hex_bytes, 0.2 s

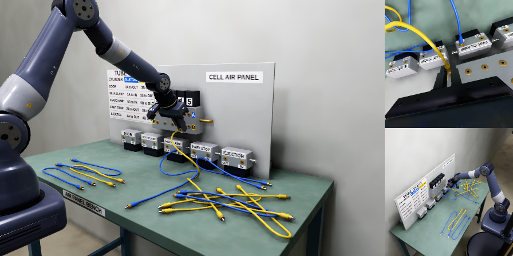R -42 217 1094, 35 82 45, -79 0 62, 12. Base. Camera 390, 0 20 98, 100 1 0

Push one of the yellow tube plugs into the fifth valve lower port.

7CC80181E7FE81A7DDFFF800800800
